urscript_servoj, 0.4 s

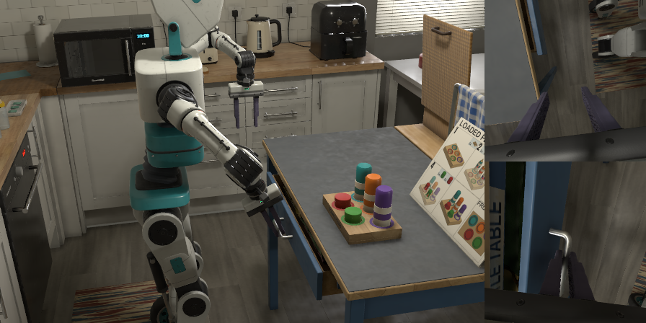R joints 59 56 -112 124 -161 63 2, 362 -226 743, 40 1 -91, -91 -2 -40, 12. L joints 105 57 -104 133 94 -83 -15, 330 212 972, 0 0 -100, -100 -2 0, 60. Torso joints 399. Base. Camera 3 -1851 1776, 13 90 -42, 99 -16 -3
servoj([1.0333, 0.9845, -1.9489, 2.1704, -2.8165, 1.1007, 0.0428]) # right
rq_move(231) # right
servoj([1.8263, 1.0033, -1.8230, 2.3154, 1.6468, -1.4539, -0.2610]) # left
rq_move(135) # left
set_torso([0.399])
set_base([0.000, 0.000, 0.0000])

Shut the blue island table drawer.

servoj([1.0483, 0.9592, -1.9284, 2.1251, -2.7883, 1.0920, 0.0284]) # right
rq_move(238) # right
set_base([0.000, 0.000, 0.0001])
